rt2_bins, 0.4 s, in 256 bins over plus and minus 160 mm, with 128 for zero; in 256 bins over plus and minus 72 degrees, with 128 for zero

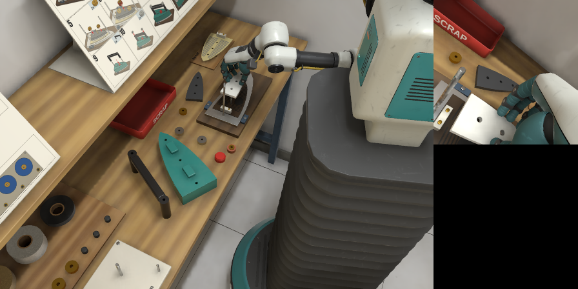R 331 -332 110, 1 -1 -100, 93 -36 1, 28, tips 14 24 125, 22 67 126, 4 68 126, -13 60 121, -28 62 109. Base. Camera 277 642 1035, 7 -61 -79, -99 -12 1

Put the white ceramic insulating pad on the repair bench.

0 142 75 128 128 128 109 219 128 128 128 128 128 128 128 128 128 128 128 128 128 128 128 128 128 128
